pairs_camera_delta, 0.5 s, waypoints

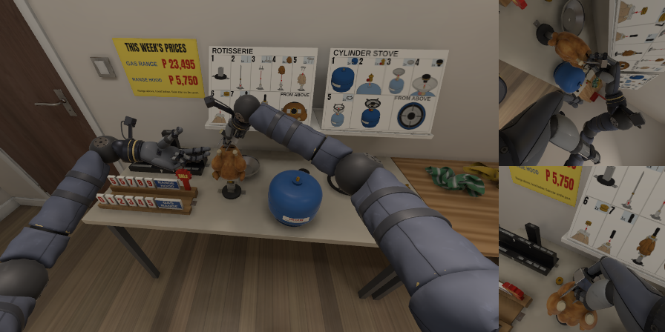R -83 -85 703, -35 71 61, 5 -64 77, 0, tips 15 40 124, 23 51 124, 6 56 124, -10 43 55, -22 42 51. L -152 -64 518, 89 -27 -36, -45 -42 -79, 96, tips 15 9 124, 24 -102 125, 6 -102 125, -10 -41 66, -21 -39 59. Base. Head -10 41. Camera 669, 0 -76 -66

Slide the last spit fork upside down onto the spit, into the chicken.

R: position x=+1 y=-4 z=-3 rotation rx=+0.0 ry=+0.0 rz=+0.1 thumb thumb_x=-1 thumb_y=+1 thumb_z=+0 index index_x=+0 index_y=+3 index_z=+0 middle middle_x=-1 middle_y=+0 middle_z=+0 ring ring_x=+0 ring_y=-1 ring_z=+2 little little_x=+1 little_y=-1 little_z=+1 | L: position x=+0 y=+0 z=+0 thumb thumb_x=+0 thumb_y=+0 thumb_z=+0 index index_x=+0 index_y=+0 index_z=+0 middle middle_x=+0 middle_y=+0 middle_z=+0 ring ring_x=+0 ring_y=+0 ring_z=+0 little little_x=+0 little_y=+0 little_z=+0 | base forward=+0 left=+0 turn_left=+0.0 | head pan=-0.1 tilt=+0.0
